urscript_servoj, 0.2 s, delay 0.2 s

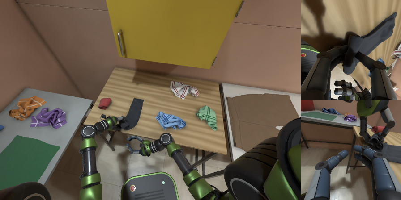R joints -18 -17 95 72 -80 -13, 367 80 800, 48 85 -21, 87 -42 26, 14, tips 0 -16 145, 12 15 147, -12 15 147. L joints 8 -10 105 69 -65 104, 497 118 808, 32 -44 -84, 49 -68 54, 9, tips 0 13 145, 12 -12 146, -12 -14 146. Torso joints 600. Base. Head -9 54. Camera 104 -11 1595, 57 -9 -81, -15 -99 0
servoj([-0.3207, -0.2963, 1.6615, 1.2649, -1.3977, -0.2263]) # right
rq_move(227) # right
set_thumb([0.000, -0.016, 0.145]) # right
set_index([0.012, 0.015, 0.147]) # right
set_middle([-0.012, 0.015, 0.147]) # right
servoj([0.1393, -0.1830, 1.8395, 1.1969, -1.1354, 1.8138]) # left
rq_move(236) # left
set_thumb([0.000, 0.013, 0.145]) # left
set_index([0.012, -0.012, 0.146]) # left
set_middle([-0.012, -0.014, 0.146]) # left
set_torso([0.600])
set_base([0.000, 0.000, 0.0000])
set_head([-0.1517, 0.9508])

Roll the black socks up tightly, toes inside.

set_thumb([0.000, -0.017, 0.146]) # right
servoj([0.0341, -0.1350, 1.9201, 0.8848, -1.1679, 2.0980]) # left
rq_move(241) # left
set_thumb([0.000, 0.012, 0.145]) # left
set_index([0.012, -0.010, 0.146]) # left
set_base([0.000, 0.000, 0.0003])
set_head([-0.1517, 0.9495])
